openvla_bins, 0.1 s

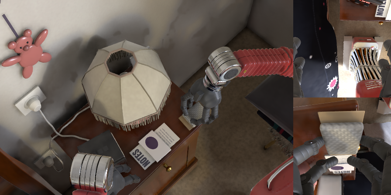R 148 54 1310, -28 62 74, 61 70 -35, 53, tips 18 -34 147, 18 35 147, -18 16 143, -18 -15 143. L -90 242 1030, 7 40 91, 72 -65 23, 126, tips 18 74 147, 18 -74 147, -18 -74 147, -18 74 147. Camera 1941, -6 -40 -91

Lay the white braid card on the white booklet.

122 132 124 131 136 147 76 128 128 128 128 128 128 128 128 128 128 128 128 128 128 128 128 128 128 255 128 128 128 128 128 128 128 128 128 128 128 128
